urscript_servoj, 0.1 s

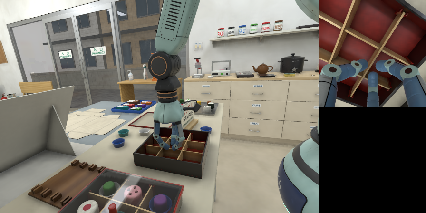R joints 7 26 126 -1 22 -96, 368 -54 53, -2 -2 -100, 1 100 -2, 15, tips 0 -18 146, 12 7 146, -12 8 146. Torso joints 290. Base. Camera 206 392 320, 38 -88 -27, -92 -38 -7
servoj([0.1270, 0.4465, 2.1982, -0.0120, 0.3892, -1.6765])
rq_move(228)
set_thumb([0.000, -0.018, 0.146])
set_index([0.012, 0.007, 0.146])
set_middle([-0.012, 0.008, 0.146])
set_torso([0.290])
set_base([0.000, 0.000, 0.0000])

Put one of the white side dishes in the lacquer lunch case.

servoj([0.1505, 0.3711, 2.1480, -0.0047, 0.5150, -1.7331])
rq_move(219)
set_index([0.015, 0.009, 0.146])
set_middle([-0.016, 0.010, 0.147])
